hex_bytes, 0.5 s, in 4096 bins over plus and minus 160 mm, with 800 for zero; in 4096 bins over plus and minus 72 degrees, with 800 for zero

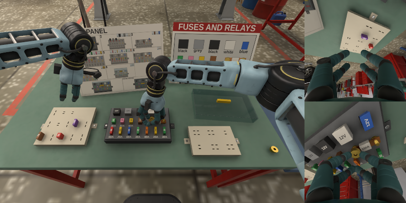R -11 474 277, -15 95 -26, 88 1 -48, 16, tips 19 -15 129, 19 17 130, -19 5 127, -19 -5 127. L -313 385 338, -47 87 -17, 35 0 -94, 25, tips 19 20 131, 19 -21 131, -19 -21 131, -19 20 131. Base. Head 0 52. Camera 545, 0 78 62, 100 0 0

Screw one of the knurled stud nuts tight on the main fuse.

85F7647D99DE803DC8FCE8008008008008008008008008008008008008028037FC800800800C7D800800800800800800800800800800800800800800800800800
